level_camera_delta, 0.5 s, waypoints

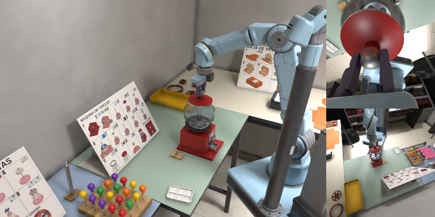R 181 616 1219, 0 100 1, 62 0 78, 31. Base. Camera 918, 0 50 86, 100 0 0

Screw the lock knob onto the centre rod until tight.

R496501503500468500504 B500500500
